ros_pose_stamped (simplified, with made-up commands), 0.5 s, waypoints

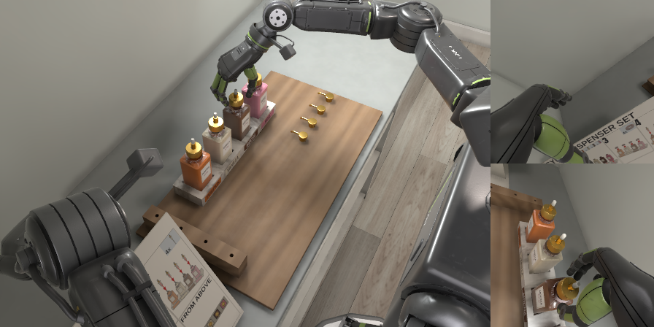R 593 -235 164, 0 1 -100, 63 78 0, 46, tips 15 16 124, 24 77 125, 6 77 125, -10 40 66, -21 39 60. L 467 354 412, 0 0 -100, -100 0 0, 96, tips 15 12 123, 21 -106 124, 4 -106 125, -13 -107 122, -28 -104 102. Base. Camera 158 455 920, 32 -54 -78, -86 -51 -1
right_pose: {position: {x: 0.5932, y: -0.2348, z: 0.1635}, orientation: {x: -0.334, y: -0.943, z: -0.002, w: 0.002}}
right_gripper: {position: 0.0457}
right_thumb: {thumb_x: 0.0153, thumb_y: 0.0164, thumb_z: 0.1240}
right_index: {index_x: 0.0235, index_y: 0.0772, index_z: 0.1250}
right_middle: {middle_x: 0.0063, middle_y: 0.0770, middle_z: 0.1252}
right_ring: {ring_x: -0.0099, ring_y: 0.0403, ring_z: 0.0658}
right_little: {little_x: -0.0211, little_y: 0.0388, little_z: 0.0596}
left_pose: {position: {x: 0.4671, y: 0.3541, z: 0.4117}, orientation: {x: 0.708, y: -0.707, z: 0.001, w: 0.001}}
left_gripper: {position: 0.0960}
left_thumb: {thumb_x: 0.0150, thumb_y: 0.0120, thumb_z: 0.1231}
left_index: {index_x: 0.0211, index_y: -0.1057, index_z: 0.1242}
left_middle: {middle_x: 0.0040, middle_y: -0.1062, middle_z: 0.1253}
left_ring: {ring_x: -0.0126, ring_y: -0.1069, ring_z: 0.1215}
left_little: {little_x: -0.0282, little_y: -0.1044, little_z: 0.1022}
base: {forward: 0.0000, left: 0.0000, turn_left: 0.000}

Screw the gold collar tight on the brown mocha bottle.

right_pose: {position: {x: 0.5941, y: -0.2361, z: 0.1625}, orientation: {x: 0.047, y: -0.999, z: -0.002, w: 0.004}}
right_gripper: {position: 0.0148}
right_thumb: {thumb_x: 0.0153, thumb_y: 0.0298, thumb_z: 0.1241}
right_index: {index_x: 0.0236, index_y: 0.0637, index_z: 0.1252}
right_middle: {middle_x: 0.0063, middle_y: 0.0650, middle_z: 0.1252}
right_ring: {ring_x: -0.0099, ring_y: 0.0405, ring_z: 0.0657}
right_little: {little_x: -0.0208, little_y: 0.0387, little_z: 0.0596}
left_pose: {position: {x: 0.4674, y: 0.3550, z: 0.4110}, orientation: {x: 0.708, y: -0.707, z: 0.001, w: 0.002}}
left_thumb: {thumb_x: 0.0150, thumb_y: 0.0119, thumb_z: 0.1231}
base: {forward: 0.0000, left: 0.0001, turn_left: 0.000}
